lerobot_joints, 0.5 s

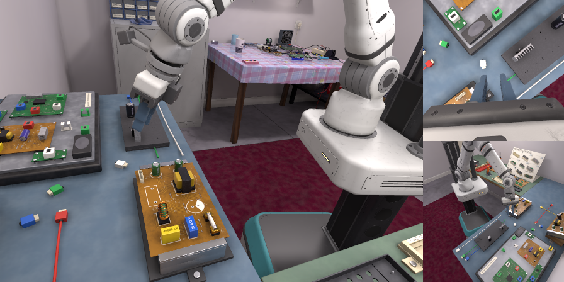R joints -20 31 99 -24 34 56, 650 161 107, 35 -11 -93, -31 -95 0, 24. Torso joints 428. Camera 566 654 358, -12 -85 -51, -99 8 9
{"j1.pos": -20.0, "j2.pos": 30.9, "j3.pos": 99.5, "j4.pos": -23.8, "j5.pos": 34.4, "j6.pos": 56.1, "grip.pos": 22, "t1.pos": 427.9}

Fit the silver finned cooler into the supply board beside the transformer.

{"j1.pos": -15.3, "j2.pos": 39.8, "j3.pos": 86.3, "j4.pos": -26.9, "j5.pos": 53.8, "j6.pos": 98.3, "grip.pos": 22, "t1.pos": 427.9}
